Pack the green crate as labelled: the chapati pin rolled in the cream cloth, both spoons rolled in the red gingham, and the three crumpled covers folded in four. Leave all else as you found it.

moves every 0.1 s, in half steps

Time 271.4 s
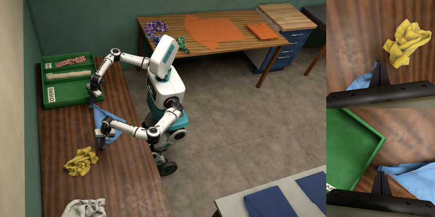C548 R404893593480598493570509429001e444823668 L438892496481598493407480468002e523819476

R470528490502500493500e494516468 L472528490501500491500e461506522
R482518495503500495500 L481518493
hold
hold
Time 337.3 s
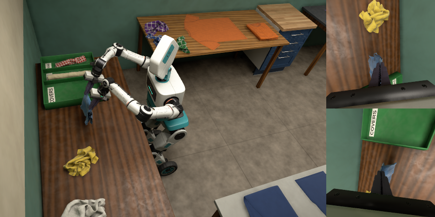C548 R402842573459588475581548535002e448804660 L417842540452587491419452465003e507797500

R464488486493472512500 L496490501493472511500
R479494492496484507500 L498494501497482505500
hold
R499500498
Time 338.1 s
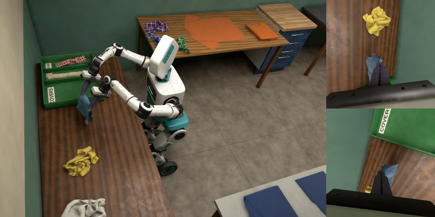C548 R397841571458585467573553544002e448806662 L416840540450585482427448456003e506794503

hold
hold
hold
hold
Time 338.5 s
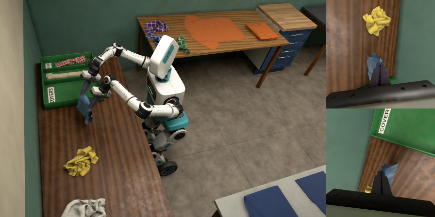C548 R397841571458585467573553544002e448806662 L416840540450585482427448456003e506794503

hold
hold
hold
hold
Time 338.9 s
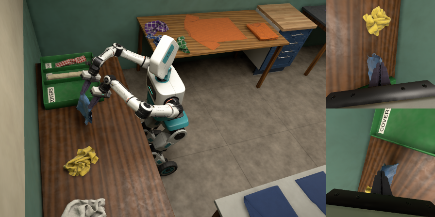C548 R397841571458585467573553544002e448806662 L416840540450585482427448456003e506794503

hold
hold
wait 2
B500500494
B500500481
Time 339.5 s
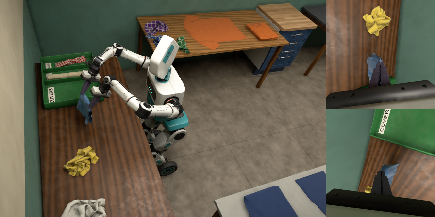C548 R397841572458585467573553543002e448806662 L416840541450585482427448456003e505794504

R499500502 B500500465
R497500505 L499500504498500501500 B500500451
R499500504 B500500441
B500500435
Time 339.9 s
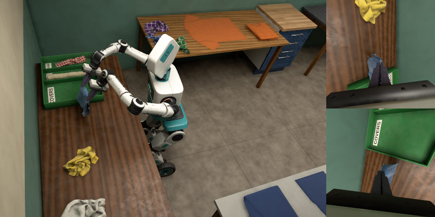C548 R394841595454585473578553532002e457806677 L408841561448584489422447468003e491794512

R501498502 L500498500 B500500434
B500500437
B500500444
B500500455
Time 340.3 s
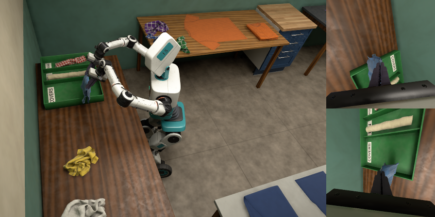C548 R395840626449584482583553517002e474806694 L403840590447584499417447483003e475794526

R499500498 B500500470
B500500487
R500500494 L500500494
R501500496 Le505494494
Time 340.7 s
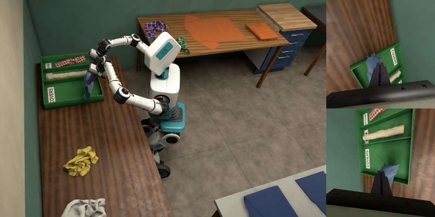C548 R397840634449585485584553512002e479806698 L402840598446584502416447488003e471794530

R500500500
L501500502
hold
hold
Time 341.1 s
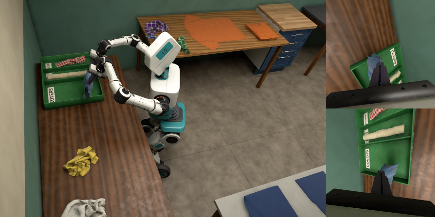C548 R397841634449585485584553512002e478806698 L402840598446584502416447488003e471793530

hold
hold
hold
R473502506500496506500 L477502507500496506500
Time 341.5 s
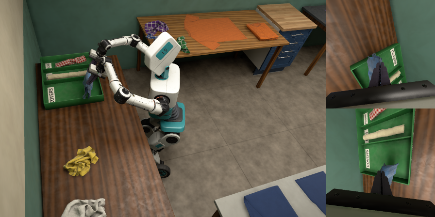C548 R397841634449585485584553512002e478806698 L402840598446584502416447488003e471794530

R445504513500490513500 L456506513502490512500
R434506516498490515500 L449508518500490515500
R436506515498490515500 L449504518501492516500
R438504515498492515500 L448504516501494516500
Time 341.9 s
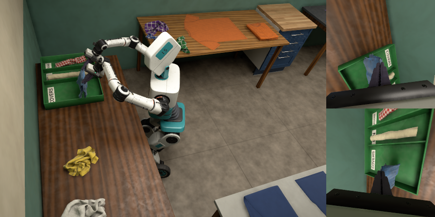C548 R384842637442579481577561518002e476810697 L392842602438578499423439482003e469796536

R438504515496492516500 L448506516498494515500
R438506515497492518500e493518496 L449504518498492515500e493506540
R436506515497492518500e491516492 L449504518499492517500e496508541
R438506515498492515500 L448504516499494517500e494514542
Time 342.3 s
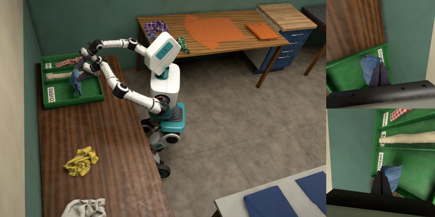C548 R370843640435572475568570521002e475815696 L381843605430571495431430479003e467798545

R441504514498494513500 L452506515498494515500
R465502509499496509500 L471502509
R489500504
L499496498499500502500
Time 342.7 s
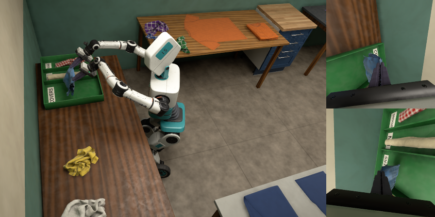C548 R361844642432567472563574523002e473818693 L374844608426566492437426477003e466801551

hold
L500500500
hold
hold
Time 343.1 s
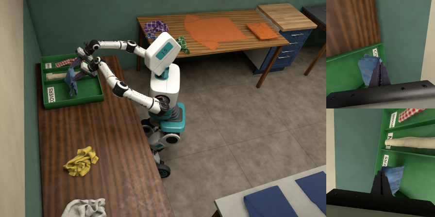C548 R361844642431567472563574523002e473818693 L374843608425566492437425478003e466801551

hold
hold
hold
hold
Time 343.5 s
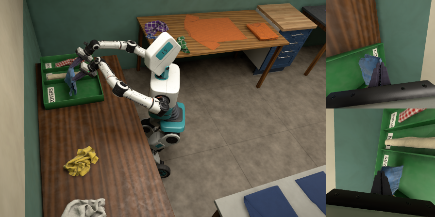C548 R362844642431567472563574523002e473818693 L374843608425566492437425478003e466801551

hold
hold
hold
hold
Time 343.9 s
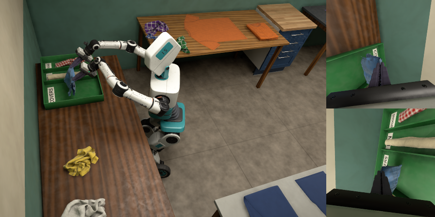C548 R362844642431567472563574523002e473818693 L374843608425566492437425478003e466801551

hold
hold
hold
hold
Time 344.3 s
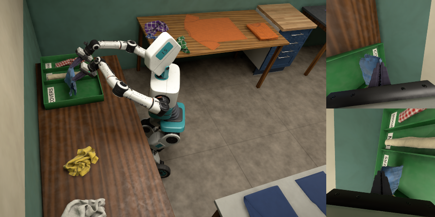C548 R362844642432567472563574523002e473818693 L374843608425566492437425478003e466801551

hold
hold
hold
hold
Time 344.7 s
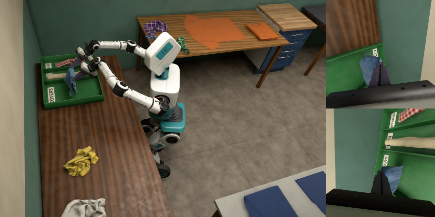C548 R362844642432567472563574523002e473818693 L374843608425566492437425478003e466801551

hold
R485514500499500504500 L485514500499500502500
R473528500498500507500 L472528498497500505500
R466536498496500507500 L466536498498500507500
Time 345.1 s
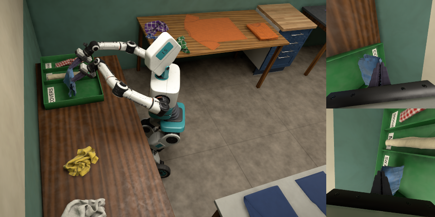C548 R359847642430565471561576522002e472820692 L371847607424564491438424479003e465803552

R466532498497500509500 L468534497499500509500
R468532499497502509500 L468532499497500509500
R468532499499502509500 L468532499496500507500
R466532500499500509500 L468534499498500507500
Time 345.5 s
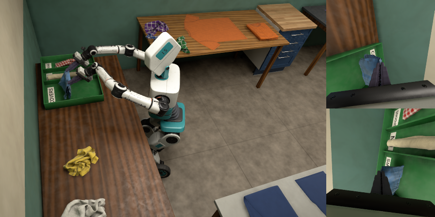C548 R351854642426560470557580520002e470826689 L364854607420559490443420480003e464809555

R470532499498500507500 L472532498498500507500
R485528500 L485528500
R501522502500500500500 L501524502500500500500
R507522504 L509520501502500499500
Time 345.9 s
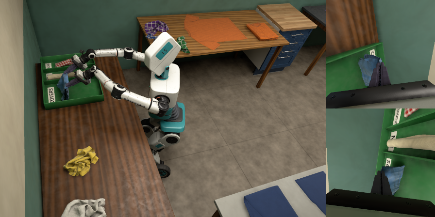C548 R348861642425558469555581520002e469830687 L360861607419557489445419481003e463814557

R507522504501500498500 L509522501501500498500e499500498
R507522504501500496500 L507522502
R511522503501500496500 L509520503501500496500
R521524506502500493500 L521526506504500493500
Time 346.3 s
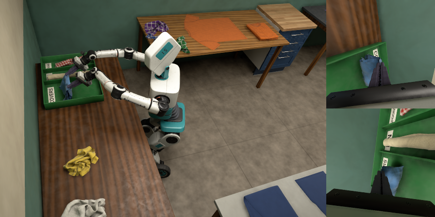C548 R350865642426560470557580520002e470832689 L362865608420559490443420480003e462815556

R531526513503500491500 L533526511505500490500
R536526514505500488500e509494529 L537526512503498489500
R536528514505500488500e510492526 L537526512503498489500
R536526514505500488500 L538528514505500488500
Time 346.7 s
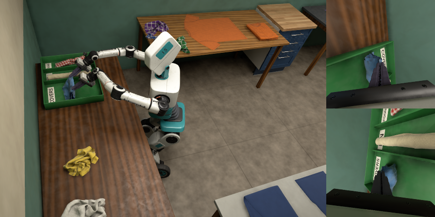C548 R357871645431567472563575523002e472831695 L370871611425566492437425477003e462814555

R538528514505500488500 L535526512505500488500
R536526514505500488500 L535526512504500486500
R535528512505500488500 L535528512504500486500
R535528512505500488500 L533528511503500489500
